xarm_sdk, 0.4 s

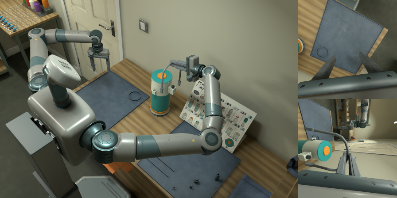R 680 -87 492, 6 95 -31, 17 30 94, 10. L 522 384 256, 0 0 -100, -57 82 -1, 90. Base. Camera -221 -744 1393, 50 46 -73, 69 -72 1
right.set_servo_cartesian([680.0, -87.3, 492.3, 108.5, -8.5, 173.6])
right.set_gripper_position(65)
left.set_servo_cartesian([521.8, 384.0, 256.3, -179.7, 0.1, -145.0])
left.set_gripper_position(598)
base.move(0.0, 0.0, 0.0)

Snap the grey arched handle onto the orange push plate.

right.set_servo_cartesian([708.2, -58.3, 441.6, 98.7, -0.2, 183.3])
right.set_gripper_position(0)
left.set_servo_cartesian([522.1, 384.7, 255.8, -179.6, 0.1, -145.0])
base.move(-0.1, 0.0, 0.0)
